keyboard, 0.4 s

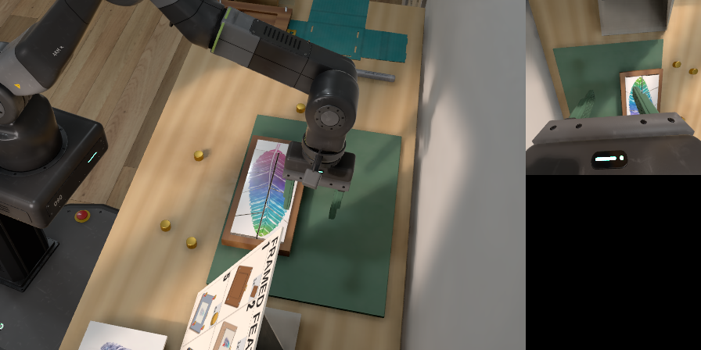R 87 888 660, -9 99 -12, -98 -7 21, 69. Base. Camera 1039, 0 77 63, 100 0 0

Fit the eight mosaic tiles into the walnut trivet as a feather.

> d28 r12 s19
